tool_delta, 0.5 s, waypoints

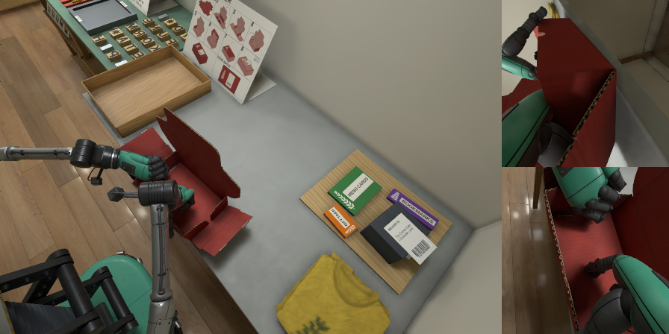R -182 697 259, -1 94 -34, 0 34 94, 96, tips 15 -12 123, 24 106 124, 7 105 125, -10 41 66, -22 39 60. L -234 692 430, 64 47 61, -69 1 73, 0, tips 17 -37 107, 19 -50 109, 6 -45 62, -10 -43 56, -22 -42 51. Base. Camera 734, 4 85 52, 100 -4 0

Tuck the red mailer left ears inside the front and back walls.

R498502517508502500499t500503501i499500500m498520496r500500500l501500499 L504500502500499500501t505480487i505520480m500500500r500501500l501501501 B500500500
